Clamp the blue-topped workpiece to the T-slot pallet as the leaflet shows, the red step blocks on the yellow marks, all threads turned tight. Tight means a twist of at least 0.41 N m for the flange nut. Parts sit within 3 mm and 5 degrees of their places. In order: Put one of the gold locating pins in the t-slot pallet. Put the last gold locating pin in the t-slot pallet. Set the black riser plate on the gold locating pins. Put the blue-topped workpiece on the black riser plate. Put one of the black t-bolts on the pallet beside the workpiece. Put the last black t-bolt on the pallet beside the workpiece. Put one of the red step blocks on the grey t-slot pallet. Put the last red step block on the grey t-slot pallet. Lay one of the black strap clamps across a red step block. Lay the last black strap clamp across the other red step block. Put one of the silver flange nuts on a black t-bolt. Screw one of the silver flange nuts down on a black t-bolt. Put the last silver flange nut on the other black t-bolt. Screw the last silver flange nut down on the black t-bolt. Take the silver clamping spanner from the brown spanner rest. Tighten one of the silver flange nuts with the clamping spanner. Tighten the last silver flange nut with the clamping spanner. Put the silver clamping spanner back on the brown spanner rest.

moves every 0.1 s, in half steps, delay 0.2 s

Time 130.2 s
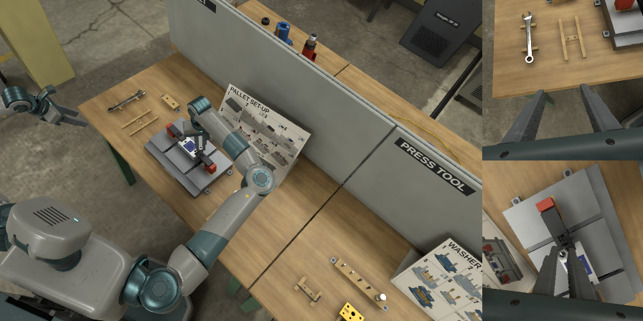C559 R481775427500600500402500481016e534720361 L355765448538585538571500429060e263729375

R502498498
R502498496
R505500489502502500500
R509504479
R511510475
R509512479
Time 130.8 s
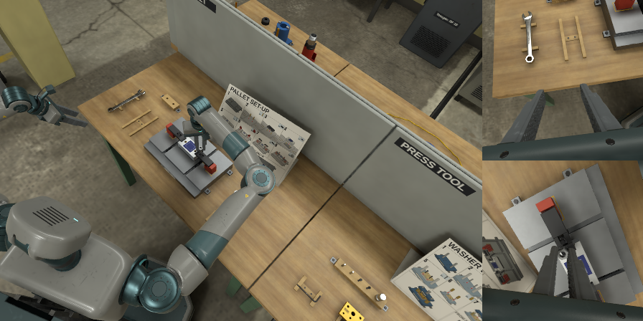C559 R482776426500600500402500481016e535720360 L355765448538585538571500429060e263729375

R506514487500500502500
R501514494
R500510496
hold
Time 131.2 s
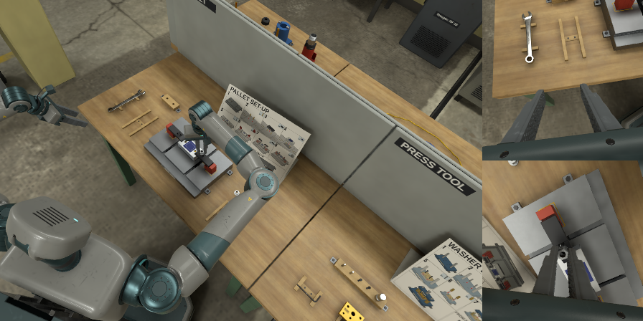C559 R483778423500600500402500481016e537722358 L355765448538585538571500429060e263729375

hold
hold
hold
hold
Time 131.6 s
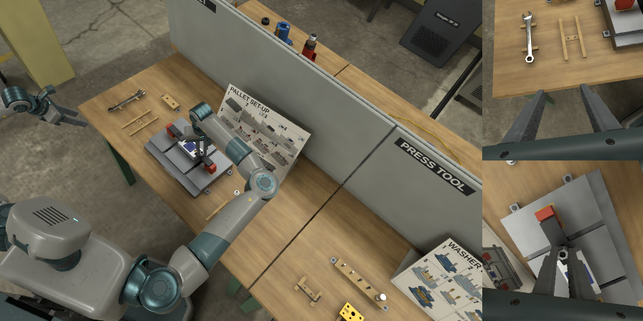C559 R483779423500600500402500481016e537722358 L355765448538585538571500429060e263729375

R502498496
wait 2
R502502496
R500506496
R500510496
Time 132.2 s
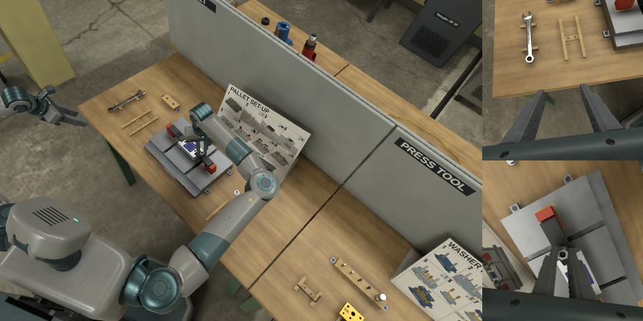C559 R483779423500600500402500481016e537722358 L355765448538585538571500429060e263729375

R500510496500508500500
R502508498500546500500
R502502498500592500500e498500504
R502502498500624500500
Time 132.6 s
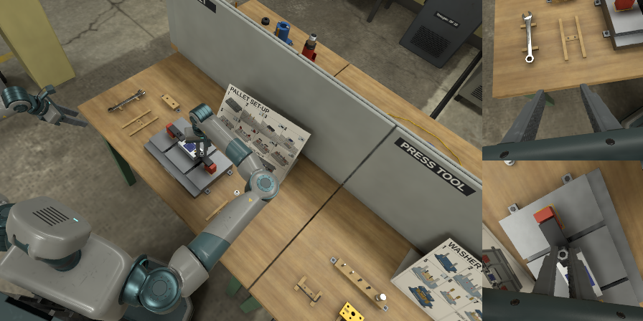C559 R483781423499600500400499495016e537723358 L355765448538585538571500429060e263729375

R502502496500638500500
R502502496500640500500
R502502496500642500500
R502502496500642500500
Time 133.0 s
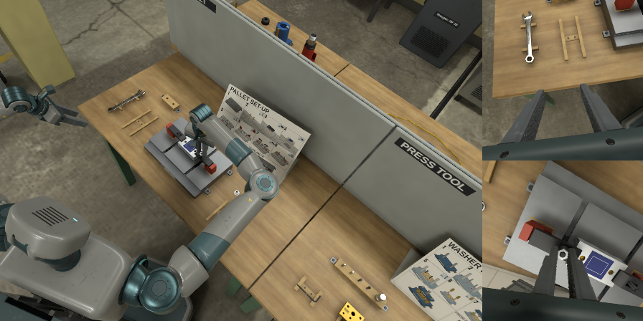C559 R483781423500600500426499567016e537723358 L355765448538585538571500429060e263729375

R502502496500642500500
R502502496500642500500e498500504
R502502496500642500500
R502502496500642500500
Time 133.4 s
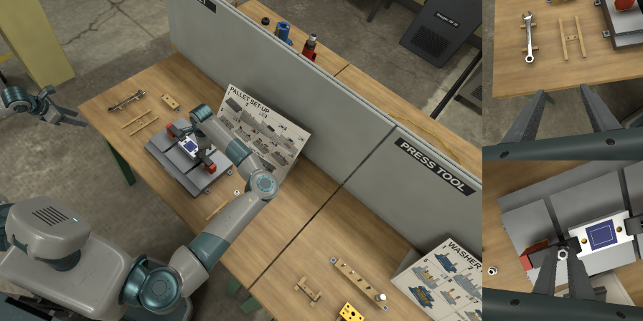C559 R483781423500600500490499599016e538723358 L355765448538585538571500429060e263729375

R502502496500642500500
R502502496500642500500
R502502496500642500500
R502502496500642500500
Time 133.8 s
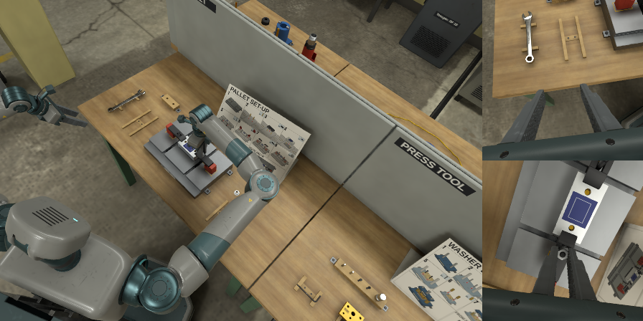C559 R483781423500600501574500568016e538723357 L355765448538585538571500429060e263729375

R502502496500642500500e498498504
R504502497500642500500
R504502497500642500500
R504502497500642500500
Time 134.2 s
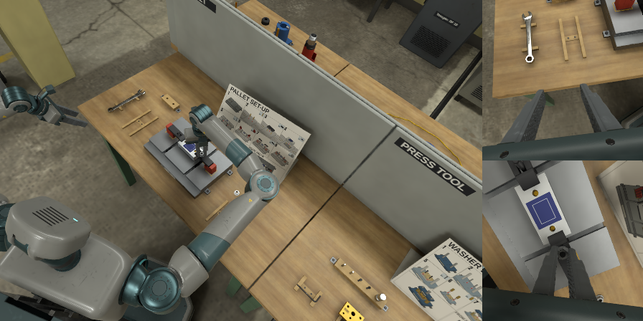C559 R483781423499600501600501502016e538723357 L355765448538585538571500429060e263729375

R502502498498642500500
R502502498498644500500
R502502498498644500500
R502502496500642500500
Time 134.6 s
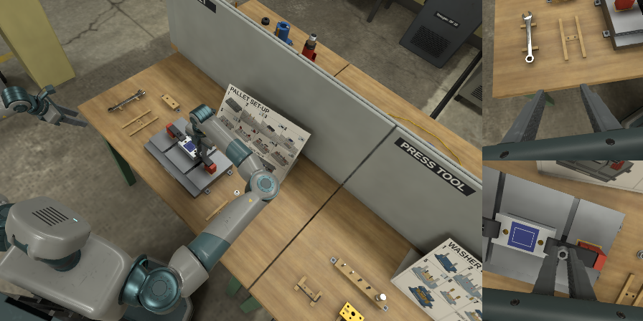C559 R483781423499600501560501420016e538724357 L355765448538585538571500429060e263729375

R502502496500642500500
R502502496500638500500
R504502497498604500500
R502502496498560500500
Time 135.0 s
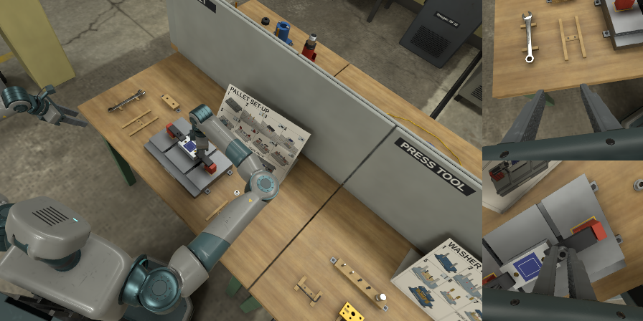C559 R483781423499600501483501401016e538724357 L355765448538585538571500429060e263729375

hold
hold
hold
hold
